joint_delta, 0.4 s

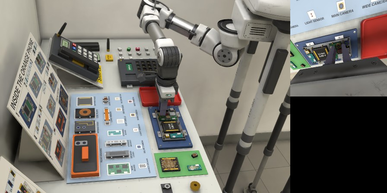R joints 26 103 -82 134 -75 86 96, 487 233 50, 0 0 -100, 22 -98 0, 20. Torso joints 578. Base. Camera 538 1168 777, 1 -81 -58, -100 -7 7

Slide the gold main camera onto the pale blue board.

R498494484503485492502500 B500500500
